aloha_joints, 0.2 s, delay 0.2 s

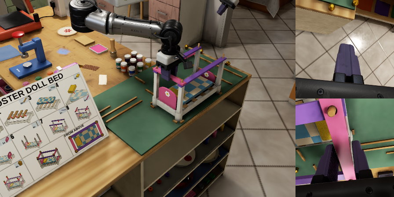R joints 85 38 -90 81 86 -86 35, 610 -241 203, 0 0 -100, 14 -99 0, 26. L joints 84 97 -102 124 119 -67 -64, 299 384 202, -9 -60 -79, -97 -12 21, 0. Torso joints 412. Base. Camera 1293 -849 817, -63 46 -63, 59 81 1
[1.471, 1.694, -1.773, 2.169, 2.085, -1.161, -1.113, 0.00, 1.477, 0.665, -1.572, 1.421, 1.502, -1.500, 0.614, 0.27, 0.412, 0.000, 0.000, 0.000]

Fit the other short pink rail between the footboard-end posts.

[1.471, 1.693, -1.773, 2.169, 2.085, -1.160, -1.113, 0.00, 1.485, 0.666, -1.568, 1.426, 1.507, -1.510, 0.618, 0.34, 0.412, 0.000, 0.000, 0.000]
